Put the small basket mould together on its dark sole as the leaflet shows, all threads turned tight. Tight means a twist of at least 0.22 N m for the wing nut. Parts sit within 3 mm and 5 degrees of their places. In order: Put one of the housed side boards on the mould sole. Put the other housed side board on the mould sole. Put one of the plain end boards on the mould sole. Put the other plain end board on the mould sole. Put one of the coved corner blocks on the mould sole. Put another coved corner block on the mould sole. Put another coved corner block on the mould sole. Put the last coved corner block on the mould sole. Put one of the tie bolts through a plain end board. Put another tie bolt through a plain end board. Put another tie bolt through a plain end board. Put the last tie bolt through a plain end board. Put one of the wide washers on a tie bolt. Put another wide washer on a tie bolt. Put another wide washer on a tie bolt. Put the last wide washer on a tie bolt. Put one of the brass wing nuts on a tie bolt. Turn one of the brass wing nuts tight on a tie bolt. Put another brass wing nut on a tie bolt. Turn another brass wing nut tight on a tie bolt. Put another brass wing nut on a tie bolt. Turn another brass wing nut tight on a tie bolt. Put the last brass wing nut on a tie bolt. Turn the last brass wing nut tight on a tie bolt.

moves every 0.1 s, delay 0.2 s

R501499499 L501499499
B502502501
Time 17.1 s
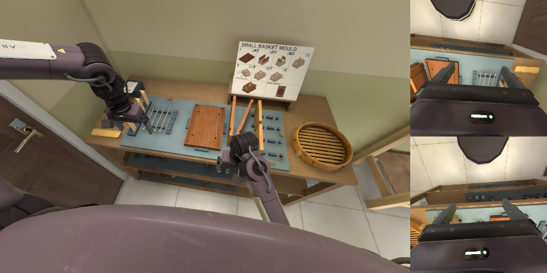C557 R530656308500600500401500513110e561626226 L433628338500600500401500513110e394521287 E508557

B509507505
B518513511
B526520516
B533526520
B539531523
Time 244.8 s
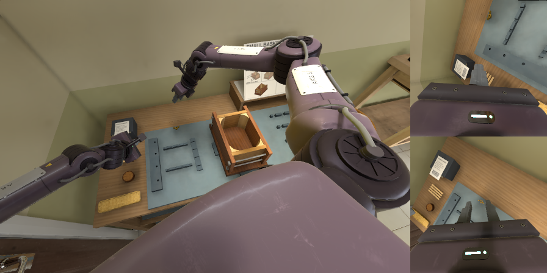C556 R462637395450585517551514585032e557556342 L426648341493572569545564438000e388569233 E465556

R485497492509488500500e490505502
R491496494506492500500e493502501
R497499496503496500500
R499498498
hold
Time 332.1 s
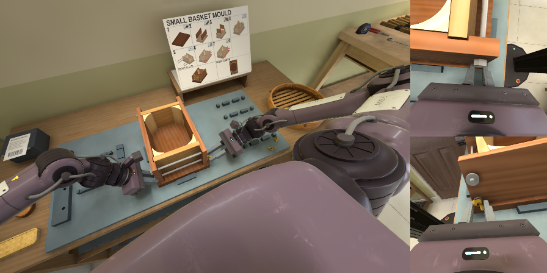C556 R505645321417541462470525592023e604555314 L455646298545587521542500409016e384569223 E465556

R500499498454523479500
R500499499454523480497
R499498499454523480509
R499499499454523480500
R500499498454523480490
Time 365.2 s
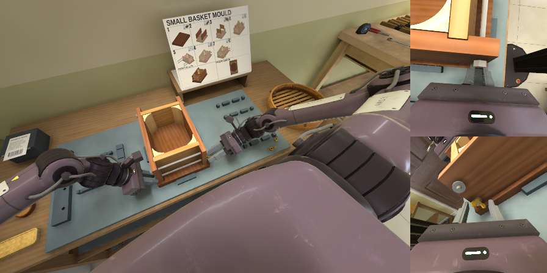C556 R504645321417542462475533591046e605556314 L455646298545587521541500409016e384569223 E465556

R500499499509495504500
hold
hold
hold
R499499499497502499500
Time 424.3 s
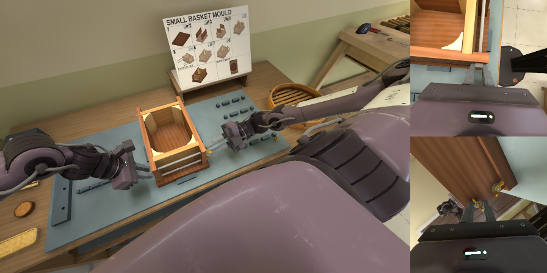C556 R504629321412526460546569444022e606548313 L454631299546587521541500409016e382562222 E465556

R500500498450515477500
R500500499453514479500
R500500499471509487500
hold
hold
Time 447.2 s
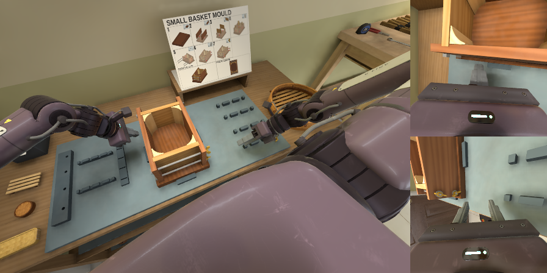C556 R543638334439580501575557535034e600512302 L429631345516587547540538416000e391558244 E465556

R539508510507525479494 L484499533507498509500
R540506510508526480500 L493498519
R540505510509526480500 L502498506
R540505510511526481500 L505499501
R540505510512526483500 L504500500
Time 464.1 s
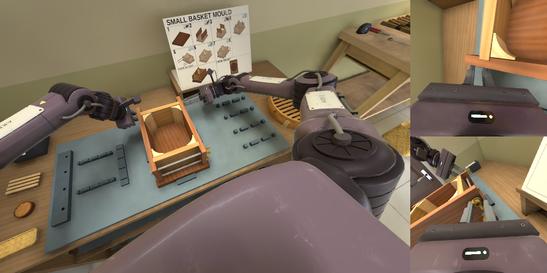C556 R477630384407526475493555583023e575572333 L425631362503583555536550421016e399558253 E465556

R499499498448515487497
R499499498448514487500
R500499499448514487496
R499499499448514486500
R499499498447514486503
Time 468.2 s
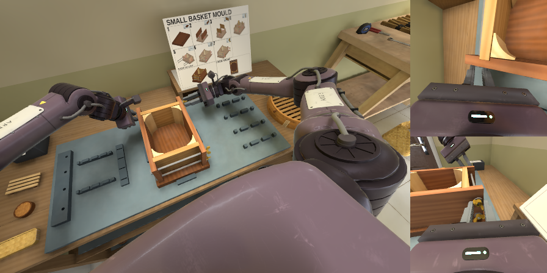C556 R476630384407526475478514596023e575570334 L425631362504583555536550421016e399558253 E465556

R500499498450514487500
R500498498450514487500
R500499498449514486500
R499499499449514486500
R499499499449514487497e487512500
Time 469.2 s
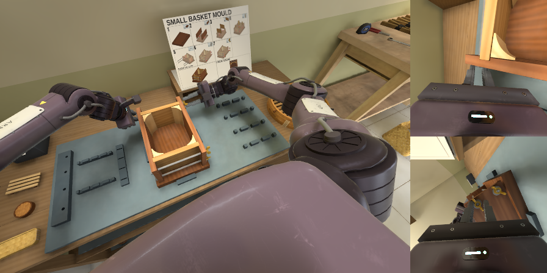C556 R476630384407526475536576446016e570579332 L425631362503583555536550422016e399558253 E465556

R499500497493502497500
R499499497532491507531
R500498497550486513500
R500498496554485514500
R500497496555485514500
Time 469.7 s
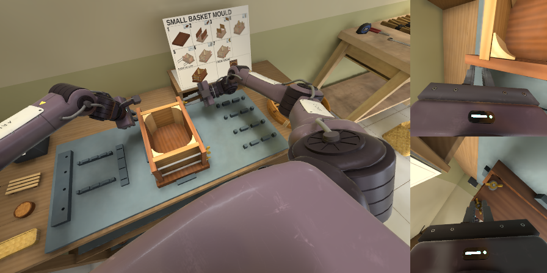C556 R476630384407526475535580451023e571579332 L425631362503583555536550421016e399558253 E465556

R500497498554485514500
R500498498552485514500
R500498498552486514500
R500499498553486514500
R500499499552486513500
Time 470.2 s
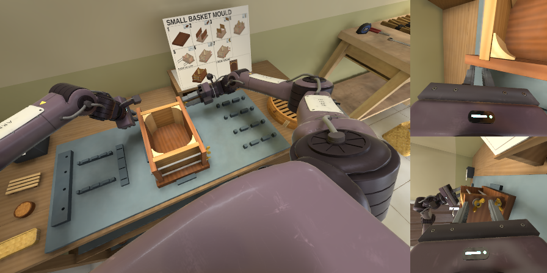C556 R476630383407526474509585551046e575574333 L425631362503583555536550421016e399558253 E465556

R499498498552486513500
R500499498553485514500
R501500499553485514500
R500499499552486514500
R499499498552486514500
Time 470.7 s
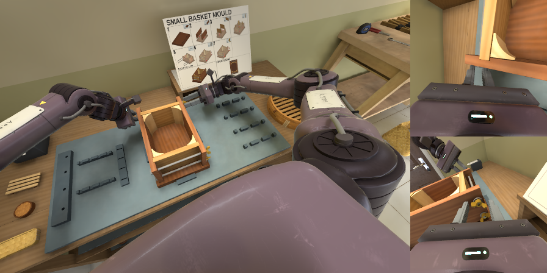C556 R477630384407526475474501597046e575570334 L425631362503583555536550422016e399558253 E465556

R500499498549486513477
R500498498530491508500
R500498498510497502500
hold
hold
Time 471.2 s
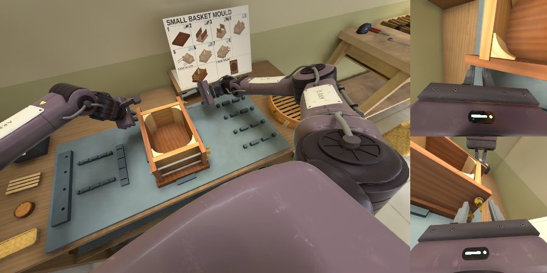C556 R476630383407526474463437569042e574567335 L425631362503583555536550422016e399558253 E465556

hold
R500499499496501499500
R499500499478507494500
R499501499458512489500
R500500498449514487500
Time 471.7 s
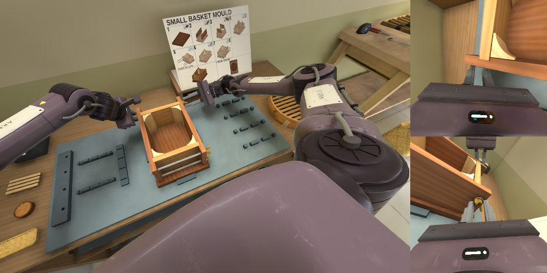C556 R476630384407526475464450579023e574568335 L425631362503583555536550422016e399558253 E465556

R500499498448515486500
R500499498448515486500
R500499498448514486500
R500499498448514486497
R500499498448515486496
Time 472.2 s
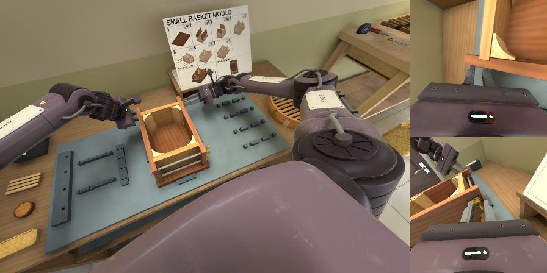C556 R476630384407526474489547588023e575572333 L425631362504583555536550421016e399558253 E465556

R500498498448515486509
R500498499448515487500
R499499499448515487500
R499500498447514486500
R499500498447514486500
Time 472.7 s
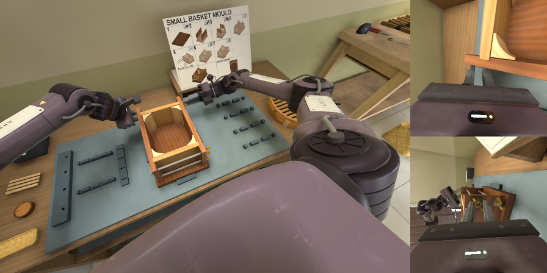C556 R476630384407526475525597507022e574576332 L425631362503583555536550422016e399558253 E465556

R500499499448515486500
R500500498448515486500
R500500498452513487500
R500500497470508492500e486506503
R500499498490503497500
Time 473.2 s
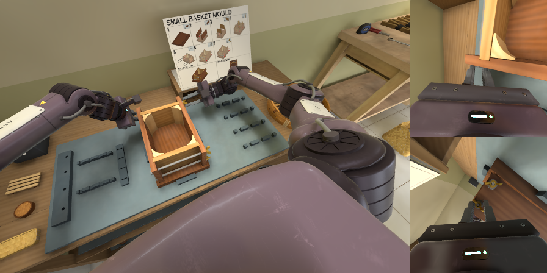C556 R476630384407526475535548420022e569581332 L425631362503583555536550422016e399558253 E465556

hold
hold
R500498497522493505524
R500498497543488511500
R500497498550486513500
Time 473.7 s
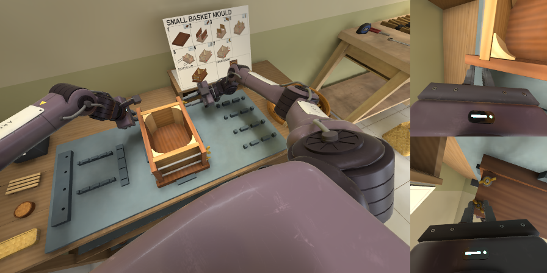C556 R476630384407526475536551422022e568581332 L425631362503583555536550422016e399558253 E465556

R500498497551486513500
R500497497551486514500
R500498497551486513500
R500498498551486513500
R500498499551486514500
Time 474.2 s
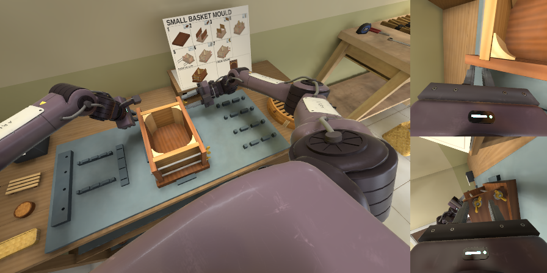C556 R476630383407526474525596509046e573576332 L425631362503583555536550422016e399558253 E465556

R500499498550486514500
R500498498550486513500
R500498498551486513500
R499499498551486513500
R500500499550486513500
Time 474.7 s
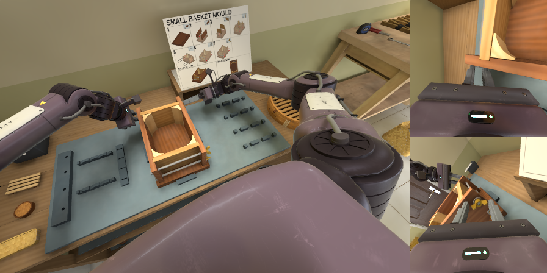C556 R476629383407526474489547587046e575572333 L425631362503583555536550422016e399558253 E465556

R500499499550486514500
R500499498551486514500
R500499498548487513476
R500499499529492508500
R500499498510497502500
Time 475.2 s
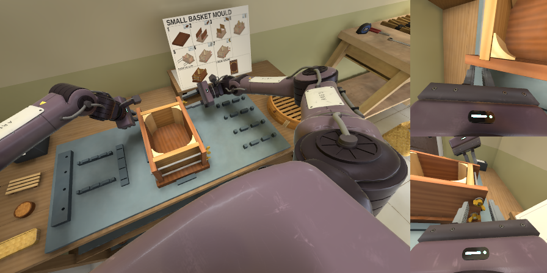C556 R476630383407526475465453581046e575568334 L425631362503583555536550422016e399558253 E465556

hold
hold
hold
R499498499496501499500
R499499499478506494500
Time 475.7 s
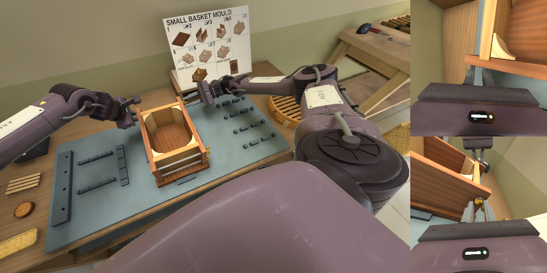C556 R476630383407526475464446576022e574568335 L425631362503583555536550422016e399558253 E465556

R499500499459511489500
R500500498451514487500
R500500498450514487500
R501500498450514486500
R500499498449514486500
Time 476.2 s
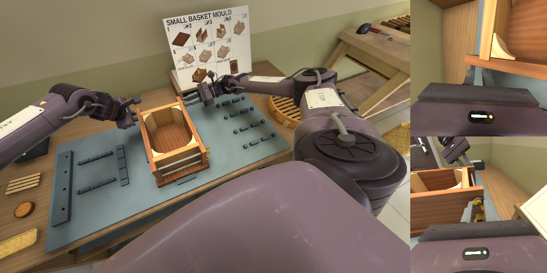C556 R476630384407526474478515596022e575571334 L425631362504583555536550421016e399558253 E465556

R500499498449514486500
R500499498450514487500
R500499498450515486500
R500499498450515486500
R500499499449514487500
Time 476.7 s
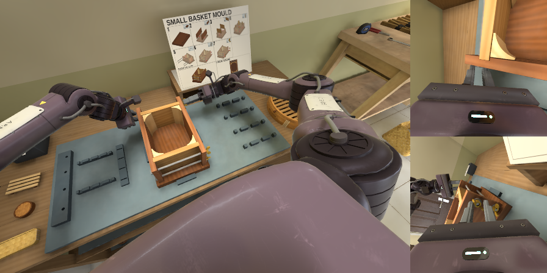C556 R476630383407526474514590542023e574575333 L425631362504583555536550421016e399558253 E465556

R499499499449514487500
R499499499450514486500
R499499498450514486500
R500499498450514486500
R500500498457512488500
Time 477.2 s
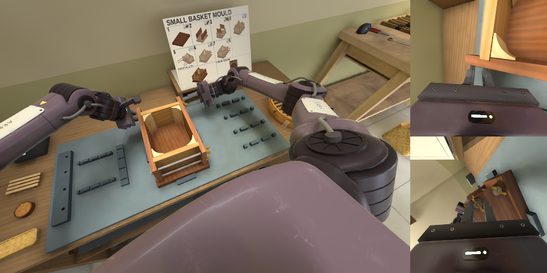C556 R476630384407526474536576446023e570579333 L425631362503583555536550422016e399558253 E465556

R500499498493502498500
R500499497532491508523
R500498497550486513500
R500497497553485514500
R500497498552485514500
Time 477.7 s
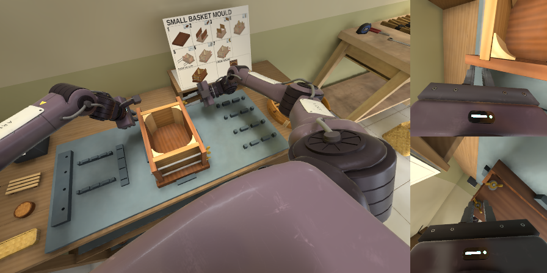C556 R476630384407527474536580453022e571579332 L425631362503583555536550422016e399558253 E465556

R500498498552486514500
R499498498553486515500
R500498498552485514500
R500498498552485514500
R500499498552486514500
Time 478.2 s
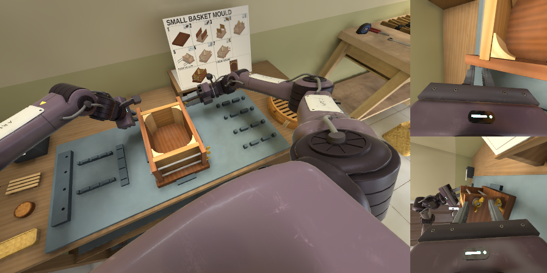C556 R476630383407526474510585551046e574574333 L425631362503583555536550422016e399558253 E465556

R500499498552486514500
R500499499553485514500
R500499499553485514500
R500499498552486514500
R500499498552486514500
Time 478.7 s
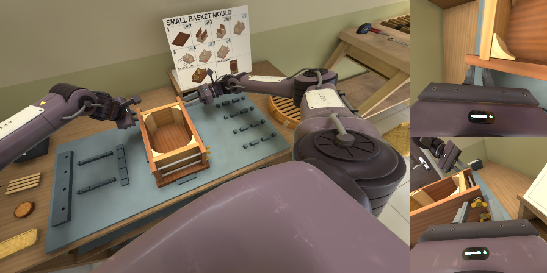C556 R476630383407526474473501596046e575569334 L425631362503583555536550422016e399558253 E465556

R500499498548486513477
R499499498530491508500
hold
hold
R500499498500500500500
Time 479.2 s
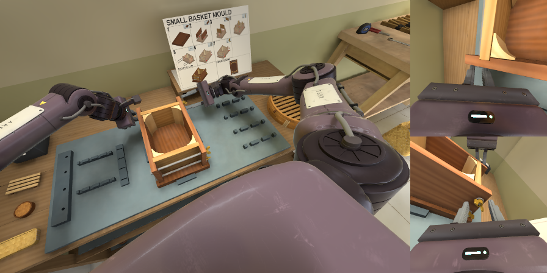C556 R476630383407526474463438569031e574567335 L425631362503583555536550422016e399558253 E465556

hold
R500499499496501499500
R500499499478506494500
R500500499458512489500
R500500498449515486500
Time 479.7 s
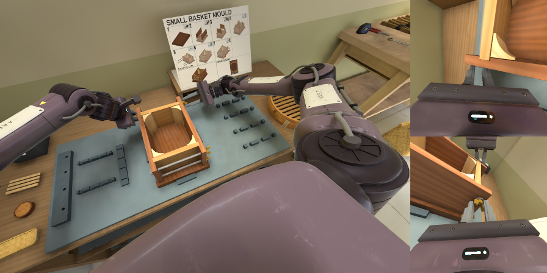C556 R476630383407526474464449578023e574568335 L425631362503583555536550422016e399558253 E465556

R500500498448515485500
R500499498448514486500
R500499498448514486500
R500499498448515486500
R500499498448515486500
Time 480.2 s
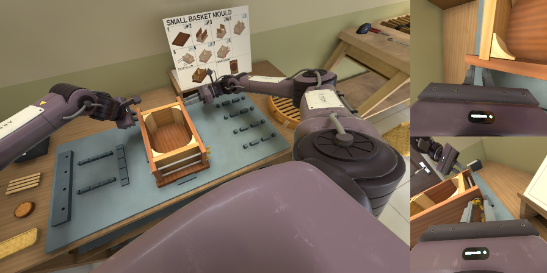C556 R476630383407526474489547588023e575571334 L425631362504583555536550421016e399558253 E465556

R500499498448515486500
R500499499448514486500
R500499499448514486500e487512501
R499499499448515486500
R499499498448515486500
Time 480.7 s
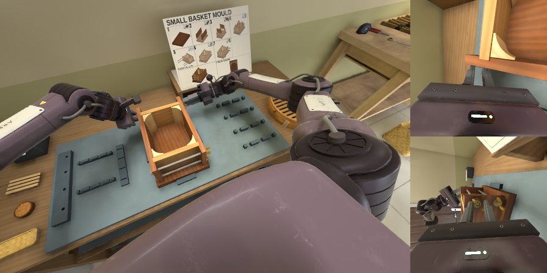C556 R476630384407526474525597507023e572576333 L425631362503583555536550422016e399558253 E465556

R500499498448515486500
R500499498448514486500
R500500498451513487500
R500500498470508491500
R500499497490503497500
